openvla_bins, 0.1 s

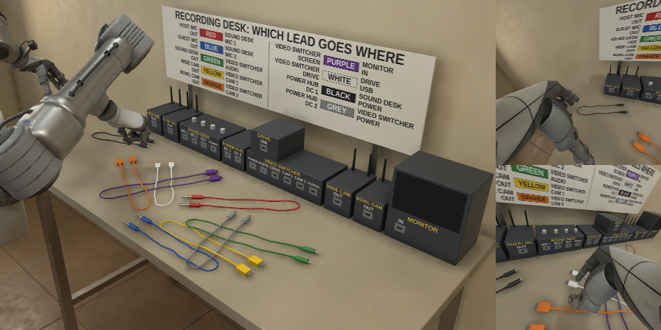R -349 -77 1565, -4 64 76, 100 -3 7, 16, tips 15 28 134, 17 73 136, 7 47 80, -11 44 72. L -603 -234 1592, 42 82 39, -5 46 -89, 104, tips 9 10 133, 25 -112 135, 6 -113 135, -11 -113 131. Base. Camera 1609, 0 -89 -45

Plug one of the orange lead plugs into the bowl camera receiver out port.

123 133 139 129 114 121 41 128 128 128 128 128 128 128 128 128 128 128 128 128 128 128 128 128 128 255 128 128 128 128 128 128 128 128 128 128 128 128 128 128 128
